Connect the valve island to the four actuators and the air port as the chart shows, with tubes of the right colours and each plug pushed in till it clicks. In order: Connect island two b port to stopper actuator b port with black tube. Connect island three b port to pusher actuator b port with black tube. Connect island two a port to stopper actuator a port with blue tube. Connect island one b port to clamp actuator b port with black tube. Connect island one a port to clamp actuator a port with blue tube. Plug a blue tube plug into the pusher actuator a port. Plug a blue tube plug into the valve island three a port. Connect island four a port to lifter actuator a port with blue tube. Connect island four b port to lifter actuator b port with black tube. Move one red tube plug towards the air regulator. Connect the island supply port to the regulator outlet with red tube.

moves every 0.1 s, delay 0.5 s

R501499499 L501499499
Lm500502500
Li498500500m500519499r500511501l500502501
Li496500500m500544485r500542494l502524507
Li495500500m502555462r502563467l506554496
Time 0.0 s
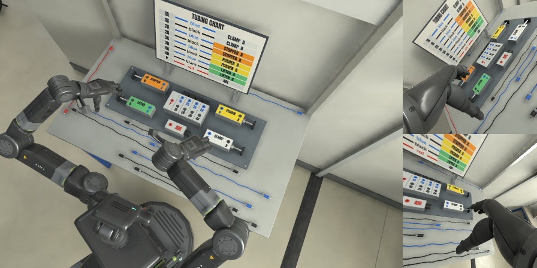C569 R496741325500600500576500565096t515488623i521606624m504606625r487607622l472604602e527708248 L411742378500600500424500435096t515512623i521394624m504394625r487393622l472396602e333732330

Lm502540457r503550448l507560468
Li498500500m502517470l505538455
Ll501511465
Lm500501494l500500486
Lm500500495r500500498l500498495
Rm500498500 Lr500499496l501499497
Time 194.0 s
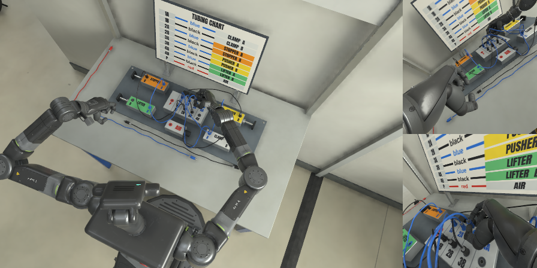C569 R497792408424560524526495596001t517534606i519557607m507545563r490543555l478542551e555758300 L405764371515598490443500418013t518473607i518434608m507457574r490460566l478460559e326742311

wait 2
R500506498496500501500
R500512498492500502500t502506497
R500513498493500502500
R501510498
R502508498501500500500
R504505498502500498500
R504505497501500494500t501508497i501493496
R504505497499500491500t501509496i501492495e501485503
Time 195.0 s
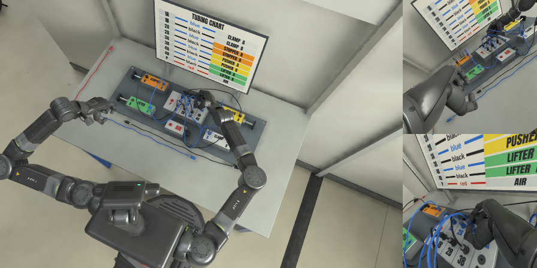C569 R497795408423560520526503596002t518534606i519557607m507545563r490543555l478542551e554760300 L406764371515598490443500418013t518473607i518434608m507457574r490460566l478460559e326742311

R503504498499500493500t500510495i501490494e500487503
Rt500512494i502489494
R502503498499500499500t500513493i503488493
Rt499514493
Ri500488492
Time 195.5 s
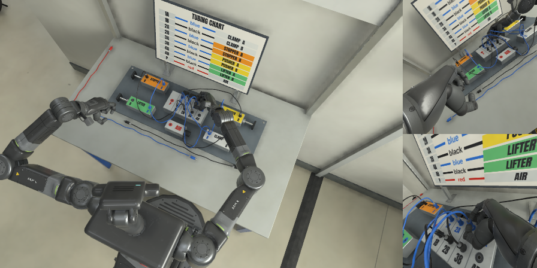C569 R497798407426564520526501596002t519534606i519557607m507545563r490543555l478542551e554758301 L405764371515598490443500418013t518473607i518434608m507457574r490460566l478460559e326742311

hold
Rt499513493
hold
R502503497500500498500t500518490i504483489
R502505496501500496500t500519489i504483488
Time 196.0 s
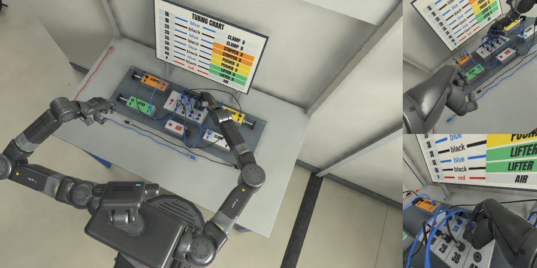C569 R498798407429567519526500596001t520535606i518557607m507545563r490543555l478542551e554757301 L405764371515598490443500418013t518473607i518434608m507457574r490460566l478460559e326742311

R502507496501500495500i504482488
R502509496501500497500
R502511496501500498500
R502513496502500498500
R501513497
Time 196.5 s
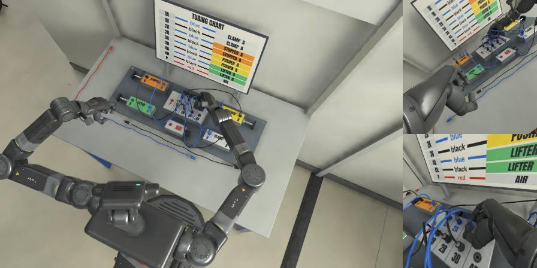C569 R498799407430569520526499596001t520535606i518557607m507545563r490543555l478542551e554756301 L405764371515598490443500418013t518473607i518434608m507457574r490460566l478460559e326742311

R501513497501500499500
R501514497
hold
hold
R501506498499500501500t499510495i502490495
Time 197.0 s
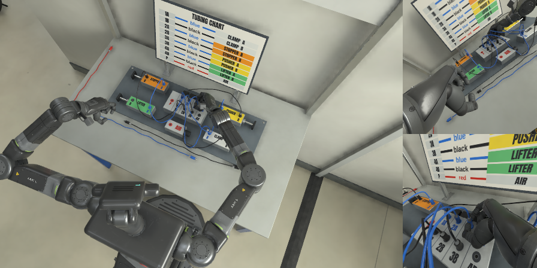C569 R498800407433570523526493596000t522536606i519557607m507545563r490543555l478542551e554756301 L405764370515598490443500418013t518473607i518434608m507457574r490460566l478460559e326742311

R501499498500500501500t499500500i500499500
R501498499t500499500i500501500
R501498499t500498500i499502500
Rt500498499
Rt500498501i500503500
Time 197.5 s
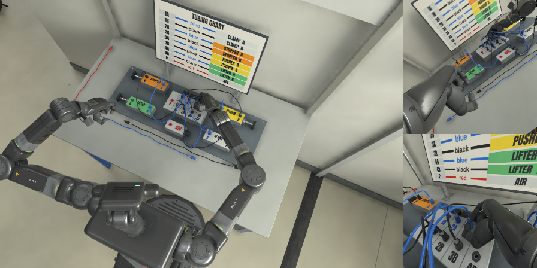C569 R498800407434571524526491596000t523536606i519557607m507545563r490543555l479542551e554756301 L405764370515598490443500418013t518473607i518434608m507457574r490460566l478460559e326742311

Rt498493500i499507500m500499504r500498504l501498502
Rt496495500m500498507r500499503l500498504
Rt497500500i500501500m500499507r500498506l501498507
Rt497497500i499503500m500500506r500499505l500499505
R500498498m500501504r500500504l500500503
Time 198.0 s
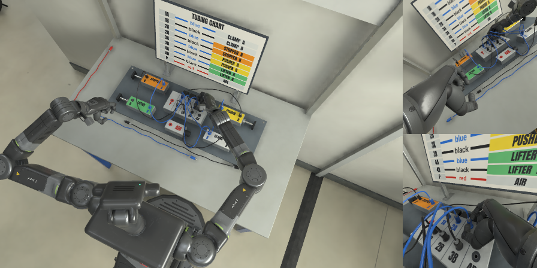C569 R498800407433571524526492596005t522533606i518560608m507545563r490543555l478542551e555756301 L406764371515598490443500418013t518473607i518434608m507457574r490460566l478460559e326742311

Rm500500503r500500502l500500502
R501498499r500500502
Ri500501500r500500502
Rr500500502
hold
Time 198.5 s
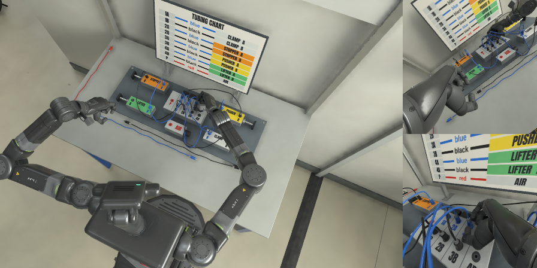C569 R498800407433570524526492596014t518526607i517567608m507543572r490541563l478540558e555755301 L406764371515598490443500418013t518473607i518434608m507457574r490460566l478460559e326742311

Rm500500501
hold
R501497498 L502499501
R504491497 L504501506501499502500
R508483496e507488497 L508505514502497504500
R513473495 L514509525503495506500
R516465493500500499500 L519512535504493507500
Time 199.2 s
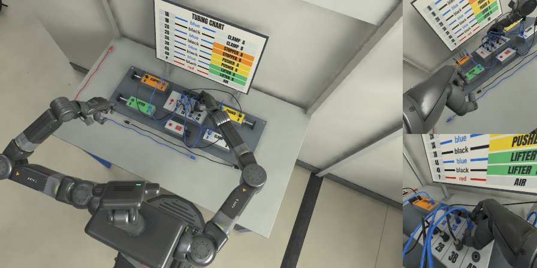C569 R498800407433570524526492596016t518525606i517569608m507543574r490541566l479540559e555755301 L405764371515598490443500418013t518473607i518434608m507457574r490460566l478460559e326742311

R519461489499500498500 L522514542506492509500
R521462483498501497500 L522516544506492510500
R523470474497502494500e520471480 L521514540506493509500
R525479466495502490500e521470475 L518512533505493507500
R527487458494502487500e521474472 L512508524504495506500
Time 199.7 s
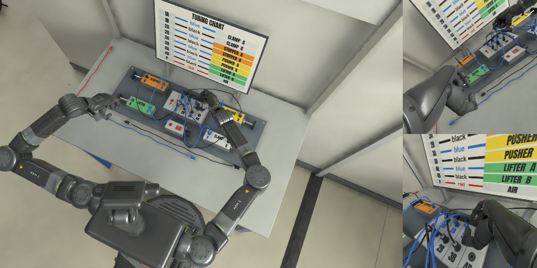C569 R503790405434571525526491596016t518525606i517569608m507543574r490541566l479540559e559750298 L410767381508600494449499414013t518473607i518434608m507457574r490460566l478460559e331741322

R529493454493503485500e521475467 L507505515503497504500
R529497452492504485500e518478468 L504501506
R529497452492504485500e516482468
R529498452492503485500e514483468
R529499453492503485500 Le500498500
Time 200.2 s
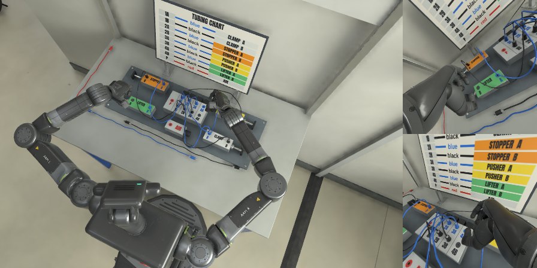C569 R516776392445581522529494596016t518525606i517569608m507543575r490541566l479540559e570736286 L419775401494600502460499409013t518473607i518434608m507457574r490460566l478460559e344742341

R529498454492503484500
R528497454492503484500
R528499453492503485500
R528499454492503485500
R528499455492504485500
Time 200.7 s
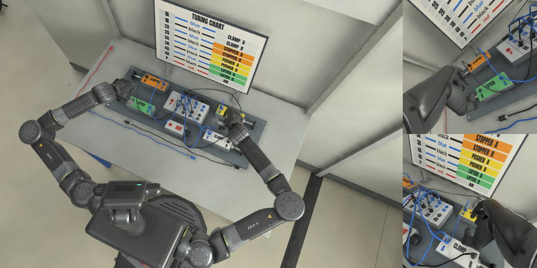C569 R532776367470594514535498594016t518525606i517569608m507543575r490541566l479540559e578726268 L420776403492600503461500408013t518473607i518434608m507457574r490460566l478460559e346742342

R525498460493503486500e504495474
R520499468494502489500
R513499478496502493500
R506500489
R502499496499500499500
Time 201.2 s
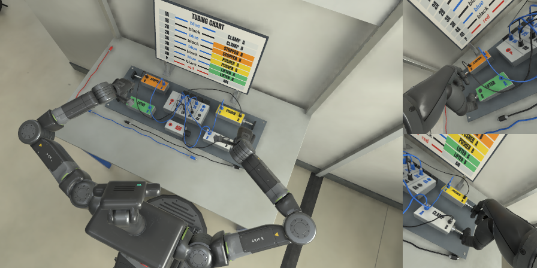C569 R547775343497600502540499591016t518525606i517569608m507543575r490541566l479540559e583722252 L420775403492600503461500408013t518473607i518434608m507457574r490460566l478460559e346741342

hold
hold
hold
hold
B499502500
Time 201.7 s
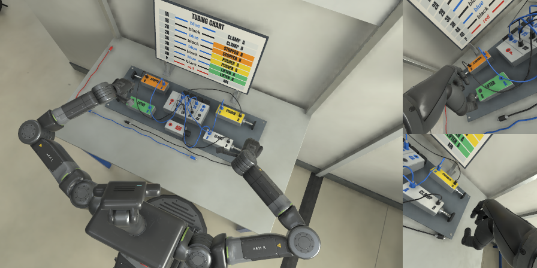C569 R554775333508600497543500590016t518525606i517569608m507543575r490541566l479540559e584722246 L420775403492600503461500408013t518473607i518434608m507457574r490460566l478460559e346741342

B496509500
R499499499 B491520500
R496498499500500499500 B485532500
B480542500
B477549500
B475554500
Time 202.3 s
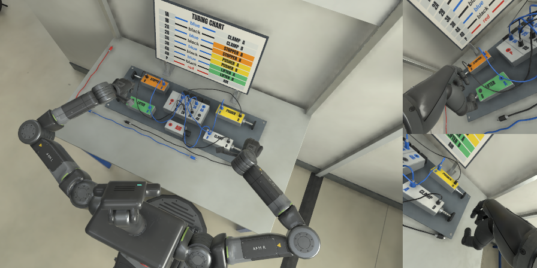C569 R553775333507600496543500590016t518525606i517569608m507543575r490541566l479540559e582722246 L420775403492600503461500408013t518473607i518434608m507457574r490460566l478460559e344741342

B474556500
B474554500
B476551500
B478547500
B482538500
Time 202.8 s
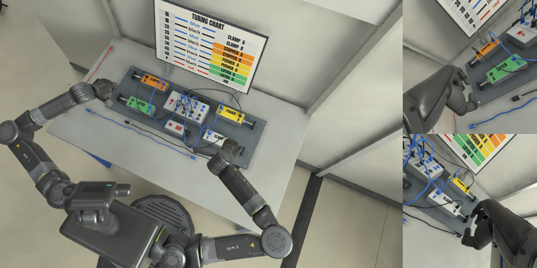C569 R526775333508600496543500591016t518525606i517569608m507543575r490541566l479540559e556722246 L392775403492600503461500408013t518473607i518434608m507457574r490460566l478460559e318741342

B487528500
B492517500
hold
R504501500
hold
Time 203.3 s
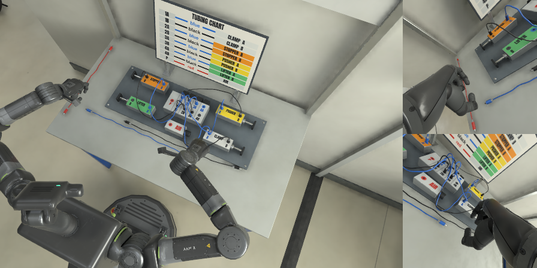C569 R496775333509600496543500590016t518525606i517569608m507543575r490541566l479540559e526722245 L362776402493600503461500408013t518473607i518434608m507457574r490460566l478460559e289741342

hold
hold
hold
hold
hold
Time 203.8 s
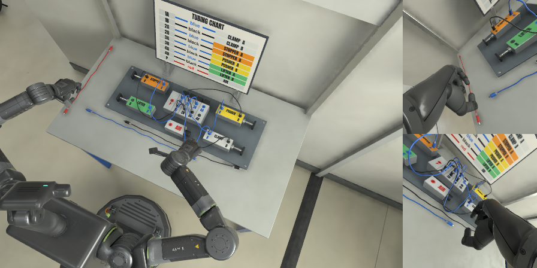C569 R493776332508600496543500590016t518525606i517569608m507543575r490541566l479540559e522722245 L360775402492600504460500408013t518473607i518434608m507457574r490460566l478460559e284741342

hold
hold
hold
hold
hold
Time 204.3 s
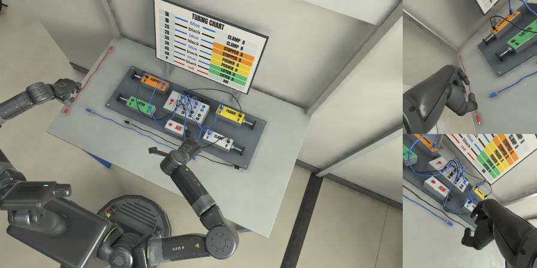C569 R492775333508600496543500590016t518525606i517569608m507543575r490541566l479540559e522722246 L358775402492600503461500408013t518473607i518434608m507457574r490460566l478460559e284741342

R500509499 L501511499
R500521499 L501525499
R499535498 L501539500500501500500
R499543498 L502546500
R499548498e503516508 L502550500500501500500
R500549499500501500500e501516510 L501550499e500508500
R501544502e501517512 L500545500501501500500e502509501
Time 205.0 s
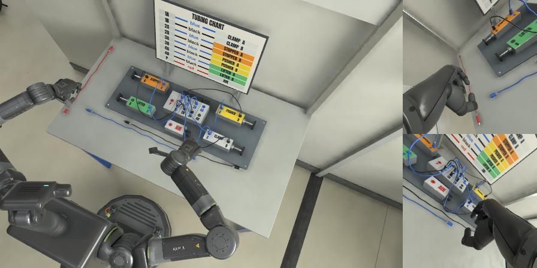C569 R492778333508600496543500590016t518525606i517569608m507543575r490541566l479540559e522724246 L359779402492600503460500408013t518473607i518434608m507457574r490460566l478460559e284743341

R503538505e501516511 L500538499
R505528510e499511513 L501529499
R506519513 L500520499
R506510512501500500500 L500511499
R504506508 L500507499
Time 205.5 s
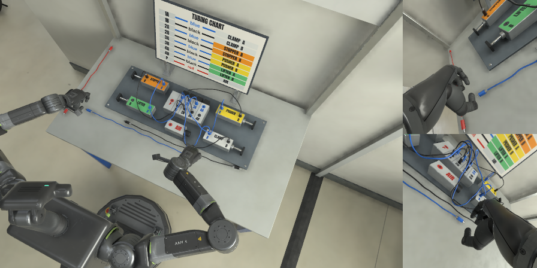C569 R492801332508600496543500590016t518525606i517569608m507543575r490541566l479540559e523732251 L359803403492600503459500409013t518473607i518434608m507457574r490460566l478460559e284748341

R501504502
R499503497
R497501493 Li500499501
R496500491
R495500489 Li499498501
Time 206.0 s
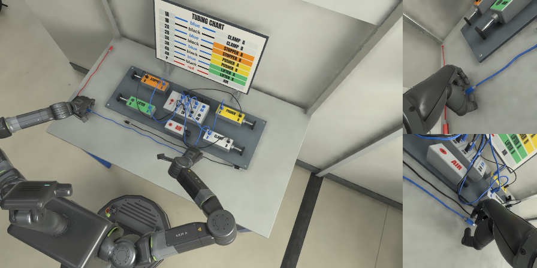C569 R494813338508600496543500590016t518525606i517569608m507543575r490541566l479540559e522736257 L359816403492600504459500409013t518473607i518434608m507457574r490460566l478460559e285751342

R495501489
R497502490
R497503493
R498503495
R499503497 L500501499
